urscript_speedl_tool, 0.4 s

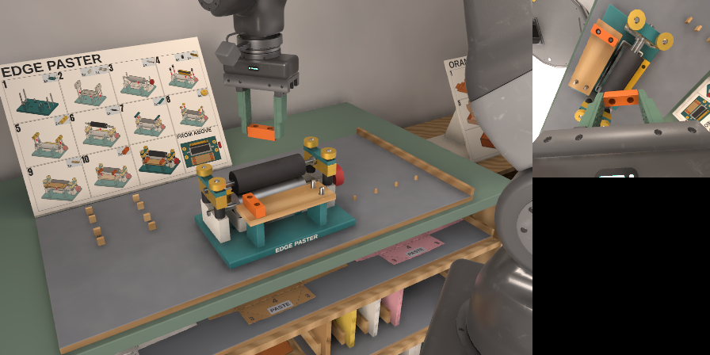R -16 307 739, 0 100 0, -90 -1 43, 49. Base. Camera 1319, -2 48 88, 100 4 0

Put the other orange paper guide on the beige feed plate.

speedl(in_tool([-0.023, -0.178, 0.074, 0.00, 0.01, 1.21]), a=5)
rq_move(164)
set_base([0.000, 0.000, 0.000])
